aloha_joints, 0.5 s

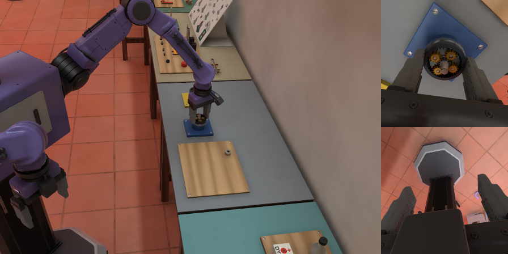R joints 144 40 61 128 101 90 -134, 343 -106 244, 0 0 -100, 0 -100 0, 94. L joints 154 42 -38 95 -7 -45 130, 356 607 54, 0 0 -100, -39 -92 0, 57. Torso joints 777. Camera 863 -378 956, -37 66 -65, 84 53 7
[2.681, 0.738, -0.663, 1.663, -0.125, -0.785, 2.270, 0.60, 2.508, 0.699, 1.069, 2.238, 1.760, 1.573, -2.336, 1.00, 0.777]

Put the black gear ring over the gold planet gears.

[2.693, 0.728, -0.669, 1.667, -0.119, -0.796, 2.271, 0.76, 2.508, 0.700, 1.069, 2.239, 1.760, 1.573, -2.336, 1.00, 0.777]
